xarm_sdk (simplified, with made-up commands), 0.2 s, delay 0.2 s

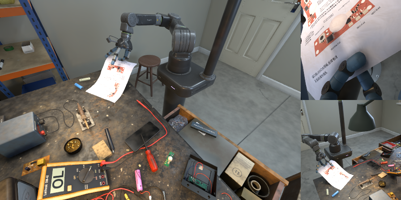R 322 -210 92, 44 21 -88, -74 -47 -48, 71, tips 0 -90 146, 115 0 128, 0 -3 137, 16 -2 119. Camera 611 532 532, -41 -58 -70, -82 57 1
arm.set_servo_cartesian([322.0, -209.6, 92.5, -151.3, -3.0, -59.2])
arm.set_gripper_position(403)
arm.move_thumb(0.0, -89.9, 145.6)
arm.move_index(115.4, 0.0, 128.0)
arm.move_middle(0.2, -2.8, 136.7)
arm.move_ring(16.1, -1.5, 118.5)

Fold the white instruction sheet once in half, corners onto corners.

arm.set_servo_cartesian([342.9, -192.1, 207.3, -153.3, -0.1, -59.0])
arm.set_gripper_position(320)
arm.move_thumb(0.0, -89.2, 145.8)
arm.move_index(115.6, 0.0, 128.2)
arm.move_middle(0.0, -7.0, 133.7)
arm.move_ring(15.7, 0.0, 119.2)
